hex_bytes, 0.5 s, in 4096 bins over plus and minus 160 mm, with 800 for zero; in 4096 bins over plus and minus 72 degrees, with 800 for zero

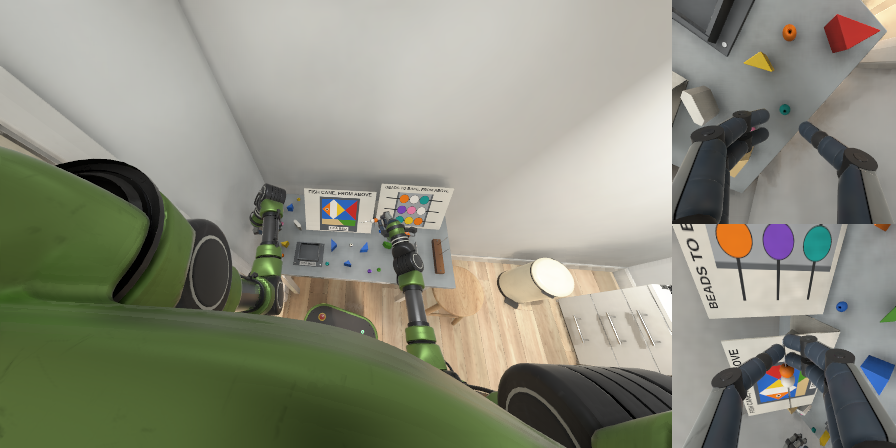R 189 809 413, -18 64 75, 9 77 -64, 0, tips 0 -8 146, 12 8 147, -12 8 147. L -285 882 398, 0 100 0, -90 0 -44, 32, tips 0 25 146, 12 -24 147, -12 -24 147. Base. Camera 957, 0 90 44, 100 0 0

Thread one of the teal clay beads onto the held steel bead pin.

7F47FC806800800800FF78008008008008008008008008007F880F802800800800BEA8008008008008008008008008007FF805800
